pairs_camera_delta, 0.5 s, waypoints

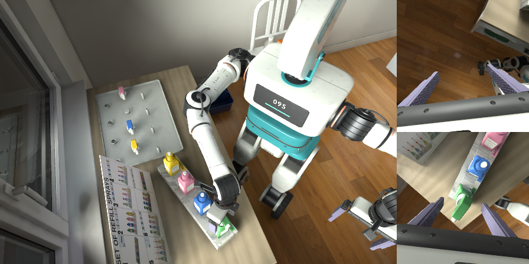R 82 296 944, 2 56 83, 56 -69 46, 100. L 501 322 873, 2 56 83, -76 -52 37, 128. Base. Camera 1168, -2 -56 -83

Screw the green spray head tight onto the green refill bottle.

R: position x=+0 y=+0 z=+1 rotation rx=-1.5 ry=-35.2 rz=-52.1 | L: position x=+1 y=-1 z=+0 | base forward=+0 left=+0 turn_left=+0.0
